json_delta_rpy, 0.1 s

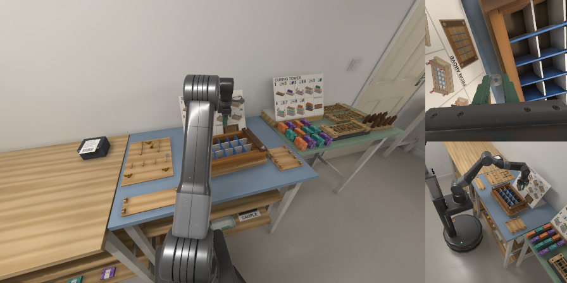R 658 -298 998, 0 0 -100, -98 17 0, 22. Base. Camera -84 -24 1491, 75 -20 -62, -26 -97 0

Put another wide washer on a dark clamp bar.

{"arm": {"position": {"x": -2.5, "y": -14.5, "z": -0.1}, "grip": 0.18}}
